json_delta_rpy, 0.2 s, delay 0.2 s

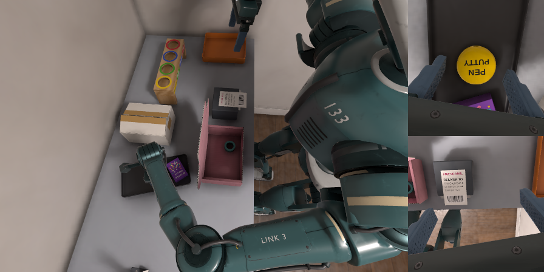R 305 -301 319, 17 3 -98, 17 -99 0, 110. L 568 108 39, 21 2 -98, 14 -99 0, 76. Base. Camera 328 267 756, 9 -41 -91, -99 -10 -5

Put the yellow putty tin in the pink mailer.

{"left": {"position": {"x": 0.1, "y": -0.7, "z": -1.1}}}
